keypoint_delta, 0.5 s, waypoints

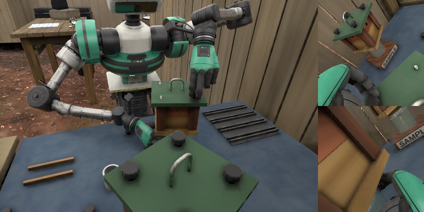R 49 455 559, 97 21 13, 13 -1 -99, 79, tips 15 -3 124, 24 91 126, 6 91 125, -10 43 56, -22 42 51. L 107 259 512, 1 100 0, 14 -1 99, 18, tips 17 -28 124, 23 -59 125, 6 -62 125, -10 -40 60, -21 -40 54. Base. Camera 513, 0 51 86, 100 0 0

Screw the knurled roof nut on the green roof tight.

R500500500502499485498500514t502536499i499483500m500483498r500499500l501499501 L502500503516499468481499526t498484495i499507498m500509497r500499496l500499498 B500500500
